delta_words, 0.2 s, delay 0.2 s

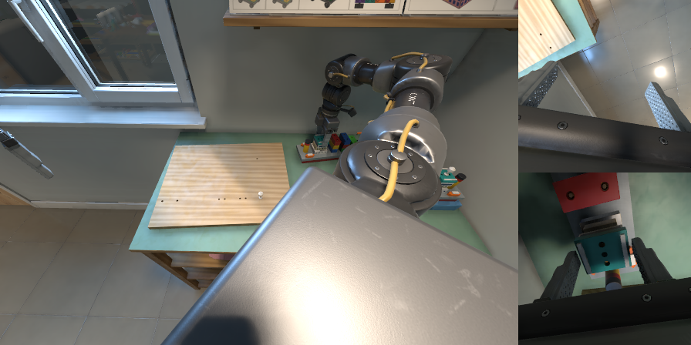R 271 556 656, 0 100 0, 14 0 -99, 65. L -404 253 166, 0 100 0, -62 0 -79, 110. Base. Head -52 50. Camera 664, 0 77 64, 100 0 0

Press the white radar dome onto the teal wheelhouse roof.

R left 1 up 10 tipaway 0 open 5 L right 0
